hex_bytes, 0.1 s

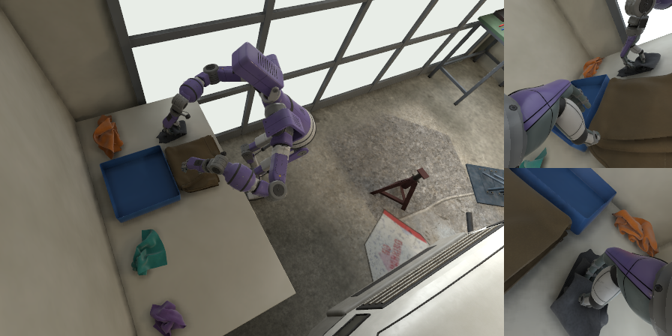R -251 1437 983, 19 97 13, -84 23 -50, 28, tips 15 24 125, 21 67 125, 4 67 125, -13 66 121. L -105 1305 665, -16 99 5, 94 17 -31, 51, tips 15 -14 124, 21 -80 126, 4 -80 126, -12 -81 122. Base. Camera 1469, 13 87 47, 99 -15 0

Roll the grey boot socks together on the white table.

7FF80D7E37607FE802A718007F27FE80081180080081E800800800800800800800800800800762800800800800800800800800800800800800800800800
